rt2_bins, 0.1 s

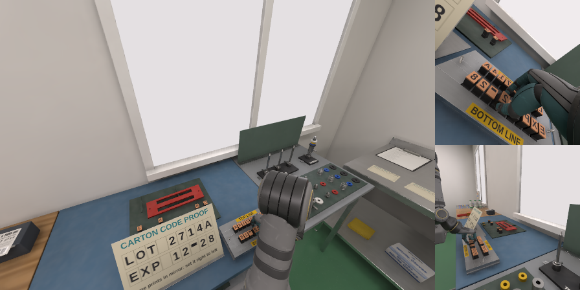R 312 -214 54, 9 14 -99, 100 -2 9, 8, tips 12 25 104, 13 54 105, 6 37 53. Base. Head -26 31. Camera 20 118 741, 77 -38 -52, -45 -90 0

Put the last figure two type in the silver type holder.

0 129 128 127 129 133 128 255 128 128 128 128 128 128 128 128 128 128 128 128 128 128
